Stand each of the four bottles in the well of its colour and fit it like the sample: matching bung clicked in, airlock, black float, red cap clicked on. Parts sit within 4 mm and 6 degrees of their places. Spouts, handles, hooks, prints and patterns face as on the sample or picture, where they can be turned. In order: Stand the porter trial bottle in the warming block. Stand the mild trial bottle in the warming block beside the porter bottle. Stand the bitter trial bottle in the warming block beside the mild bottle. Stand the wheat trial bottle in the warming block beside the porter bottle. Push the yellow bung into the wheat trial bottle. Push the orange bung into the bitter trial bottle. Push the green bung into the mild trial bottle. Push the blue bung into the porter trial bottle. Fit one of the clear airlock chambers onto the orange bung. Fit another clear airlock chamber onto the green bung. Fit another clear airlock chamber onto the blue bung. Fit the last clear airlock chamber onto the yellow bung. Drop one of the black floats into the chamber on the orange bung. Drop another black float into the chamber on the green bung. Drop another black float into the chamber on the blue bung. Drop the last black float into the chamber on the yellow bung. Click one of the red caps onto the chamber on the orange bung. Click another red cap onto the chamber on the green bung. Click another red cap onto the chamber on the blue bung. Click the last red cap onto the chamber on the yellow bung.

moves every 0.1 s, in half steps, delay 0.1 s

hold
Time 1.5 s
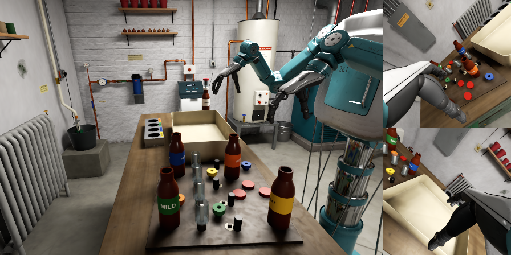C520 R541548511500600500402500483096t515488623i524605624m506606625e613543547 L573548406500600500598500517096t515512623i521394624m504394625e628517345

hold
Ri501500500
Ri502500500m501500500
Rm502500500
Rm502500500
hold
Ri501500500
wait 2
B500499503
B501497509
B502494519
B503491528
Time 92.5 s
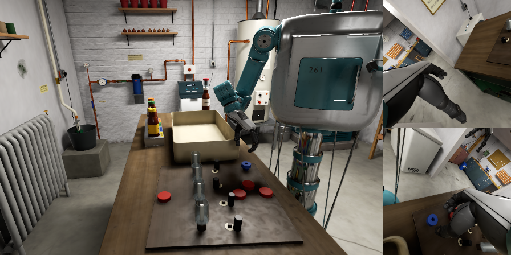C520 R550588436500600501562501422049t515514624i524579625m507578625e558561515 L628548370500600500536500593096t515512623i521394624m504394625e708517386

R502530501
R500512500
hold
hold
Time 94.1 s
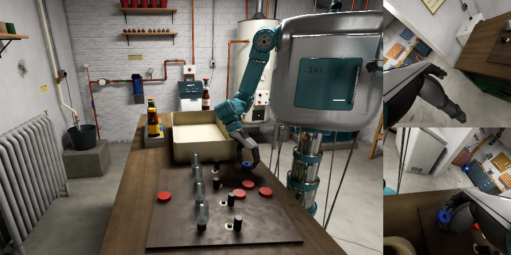C520 R552604435500600500564500423030t516526624i523571625m506571625e562562515 L628548370500600500536500593096t515512623i521394624m504394625e708517386

Rt500506499i500496499m500496499
Rt501516496i499491498m500491498
R500498500t502523493i499488498m500488497
R500486500
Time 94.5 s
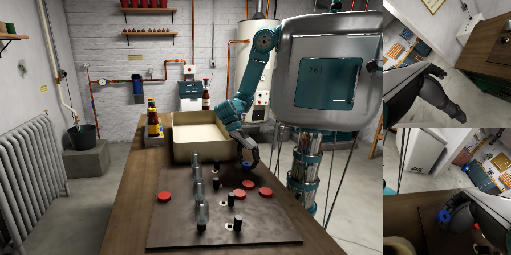C520 R552604435500600500564500423029t516527624i524570625m506571625e562562515 L628548370500600500536500593096t515512623i521394624m504394625e708517386

R499470502t502524492i498488497m500488496
R494448503500508500500i498488497
R486428509500516500500
R472416519500522500500e490496506
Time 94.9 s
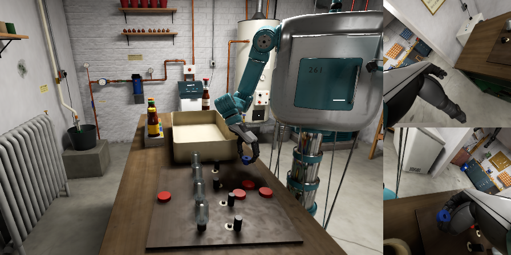C520 R551596436500600500561500421028t516527624i524570625m506571625e561562516 L628548370500600500536500593096t515512623i521394624m504394625e708517386

R457414529500524500500e485494508
R441422539500528500500e480490512
R427436547501530498500e477488517
R419452554501530498500e479486523
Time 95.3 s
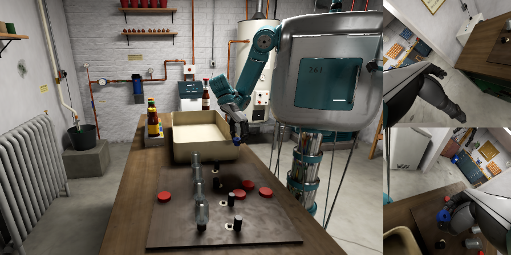C520 R541579442500600500546500411028t516527624i524570625m506571625e558561518 L628548370500600500536500593096t515512623i521394624m504394625e708517386

R415464557502532501500e481486524
R412474557502534501500e476478537
R411480559502534501500e474472545
R410480558500534500500
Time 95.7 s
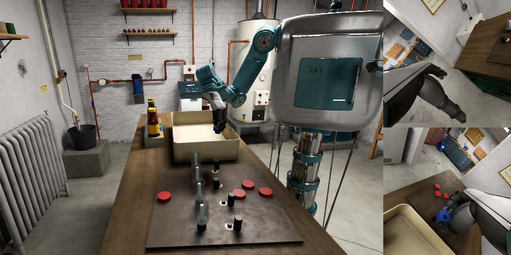C520 R522572454500600500523500403028t516527624i524570625m506571625e554557524 L628548370500600500536500593096t515512623i521394624m504394625e708517386

R411480561500534500500
R414480563502536501500
R415480565501536503500
R418480567501536503500
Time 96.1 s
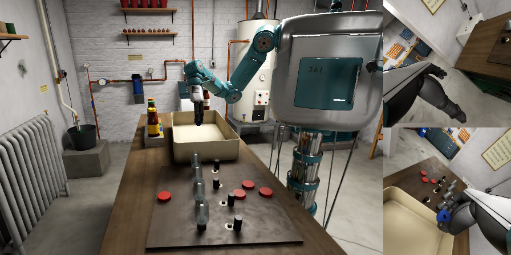C520 R504567467501600500498500400028t516527624i524570625m506571625e549553530 L628548370500600500536500593096t515512623i521394624m504394625e708517386

R419480570502536501500
R421480571500536500500
R420480573500536500500e478486507
R424480575502536501500
